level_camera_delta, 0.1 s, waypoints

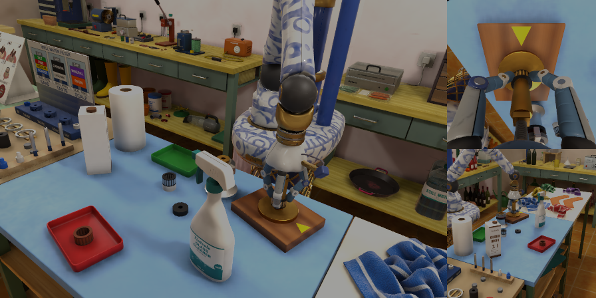R 160 439 606, 0 100 -1, -99 0 -17, 29, tips 0 -22 146, 20 11 146, -20 11 145. Base. Camera 502, 3 47 88, 100 -6 0

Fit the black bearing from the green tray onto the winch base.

R500470500500500500501t500499500i501501500m499501500 B500500500
